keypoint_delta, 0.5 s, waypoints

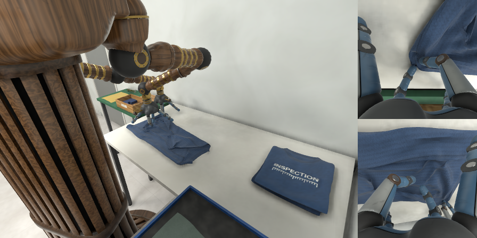R -244 614 1137, 1 99 17, 6 -17 98, 21, tips 0 -20 179, 145 0 159, 0 21 179, -146 0 157. L -197 675 1424, 0 100 1, 2 1 -100, 18, tips 0 20 178, 142 0 161, 0 -17 179, -146 0 157. Base. Camera 694, -4 47 88, 100 8 0

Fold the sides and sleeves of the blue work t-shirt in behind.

R606501463500500501502502492t500499500i502500499m499500500r500500500 L501502499499501510499501494t500503501i504500496m500511500r500500500 B500500500
